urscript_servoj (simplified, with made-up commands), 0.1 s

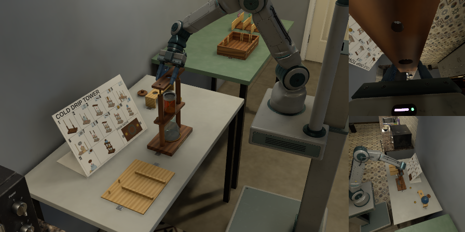R joints -31 26 -29 106 65 64 -119, 546 218 348, 5 69 -72, -100 7 0, 55. Torso joints 597. Base. Camera -69 1550 1167, 33 -76 -56, -92 -39 -1
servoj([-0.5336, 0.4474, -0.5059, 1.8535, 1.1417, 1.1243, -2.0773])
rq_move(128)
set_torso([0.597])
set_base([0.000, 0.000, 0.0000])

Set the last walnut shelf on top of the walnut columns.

servoj([-0.5221, 0.4522, -0.5089, 1.8577, 1.1439, 1.1169, -2.0872])
rq_move(151)
